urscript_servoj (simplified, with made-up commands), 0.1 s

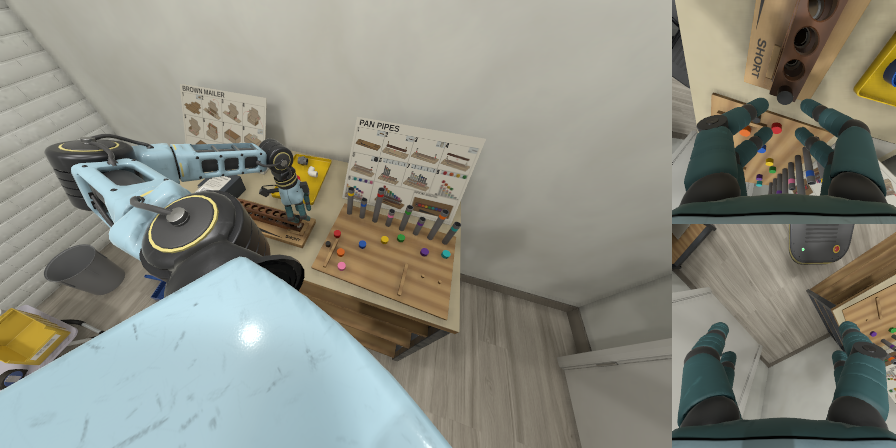R joints -13 123 35 120 127 -90 -46, 365 -262 406, 0 0 -100, 0 100 0, 112, tips 19 -66 131, 19 66 131, -19 66 131, -19 -66 131. L joints 97 116 -119 114 -96 63 52, 295 492 112, 14 -11 -98, 60 80 0, 32, tips 18 25 131, 19 -24 131, -19 -21 130, -19 21 130. Torso joints 730. Base. Head 52 53. Camera 97 60 663, 37 48 -80, 79 -61 0
right: servoj([-0.2214, 2.1467, 0.6174, 2.0919, 2.2251, -1.5621, -0.8088])
right: rq_move(0)
right: set_thumb([0.019, -0.066, 0.131])
right: set_index([0.019, 0.066, 0.131])
right: set_middle([-0.019, 0.066, 0.131])
right: set_ring([-0.019, -0.066, 0.131])
left: servoj([1.6891, 2.0176, -2.0684, 1.9931, -1.6700, 1.0918, 0.9029])
left: rq_move(182)
left: set_thumb([0.018, 0.025, 0.131])
left: set_index([0.019, -0.024, 0.131])
left: set_middle([-0.019, -0.021, 0.130])
left: set_ring([-0.019, 0.021, 0.130])
set_torso([0.730])
set_base([0.000, 0.000, 0.0000])
set_head([0.9113, 0.9195])

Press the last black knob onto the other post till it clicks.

right: servoj([-0.2223, 2.1463, 0.6168, 2.0926, 2.2241, -1.5609, -0.8087])
left: servoj([1.6944, 2.0140, -2.0829, 2.0584, -1.6612, 1.0478, 0.9189])
left: rq_move(184)
left: set_thumb([0.018, 0.023, 0.131])
left: set_middle([-0.019, -0.023, 0.131])
left: set_ring([-0.019, 0.023, 0.131])
set_base([0.000, 0.000, -0.0001])
set_head([0.9096, 0.9196])
